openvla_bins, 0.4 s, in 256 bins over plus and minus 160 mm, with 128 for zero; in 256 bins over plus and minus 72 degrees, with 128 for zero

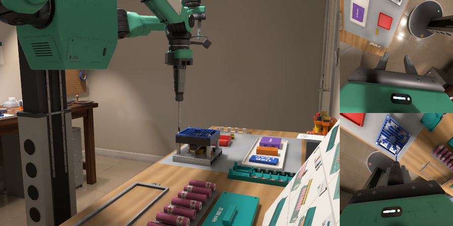R 30 -82 947, -1 99 15, 33 15 -93, 29. L 95 -325 1240, 0 99 14, -98 -2 17, 45. Base. Camera 309, -1 -99 -15

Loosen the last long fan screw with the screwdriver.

127 127 128 127 212 141 0 128 128 128 128 128 128 105 128 128 128
